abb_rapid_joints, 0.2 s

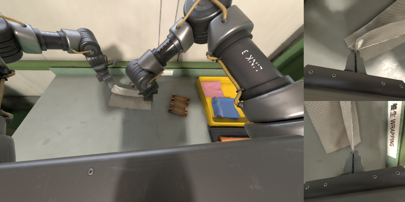R joints 107 -9 -120 113 -72 -18 -51, 484 -27 105, 46 -9 -88, 87 -11 47, 2. L joints 103 23 -122 89 -63 12 -82, 573 224 95, 1 0 -100, -85 -53 -1, 2. Torso joints 720. Base. Head -5 58. Camera 118 -5 602, 53 -5 -85, -9 -100 0
T_ROB_R: MoveAbsJ [107.0,-9.2,-120.5,113.1,-71.6,-18.3,-51.1], vmax, fine, tool0;
T_ROB_R: g_MoveTo 1.6;
T_ROB_L: MoveAbsJ [103.5,22.8,-122.1,89.3,-63.5,12.2,-81.8], vmax, fine, tool0;
T_ROB_L: g_MoveTo 2.0;
Set_torso [720.5];
Set_base [0.0,0.0,0.0];
Set_head [-5.1,58.0];

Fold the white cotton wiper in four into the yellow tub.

T_ROB_R: MoveAbsJ [105.7,-10.7,-121.1,113.8,-72.3,-19.4,-48.5], vmax, fine, tool0;
T_ROB_R: g_MoveTo 0.4;
T_ROB_L: MoveAbsJ [102.8,24.1,-122.0,92.1,-63.1,10.3,-80.4], vmax, fine, tool0;
T_ROB_L: g_MoveTo 0.4;
Set_head [-5.2,57.9];
